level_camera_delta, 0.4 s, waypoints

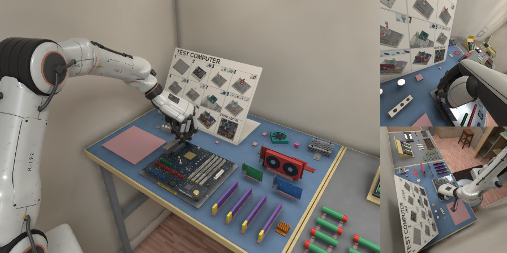R -56 614 858, -1 100 2, 98 1 -19, 6, tips 21 52 177, 34 80 178, 9 80 178, -14 61 80, -31 59 72. Base. Camera 667, -2 56 83, 100 4 0

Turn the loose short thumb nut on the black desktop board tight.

R501498501499535500494t504520493i498491497m499491496r500500500l501500500 B500500500
